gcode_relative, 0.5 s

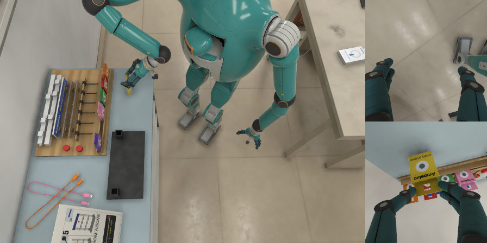R 373 -235 891, 47 -54 -70, 83 54 15, 45, tips 0 -28 146, 12 32 147, -12 36 147. L 29 364 351, 0 0 -100, 2 -100 0, 126, tips 0 75 145, 12 -74 147, -12 -74 147. Base. Camera 748 351 1916, -33 -23 -92, -62 79 3

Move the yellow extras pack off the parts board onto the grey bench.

T1 G91 G1 X-1.7 Y0.2 Z-10.2 A0.6 B-0.9 C0.0 S30.2
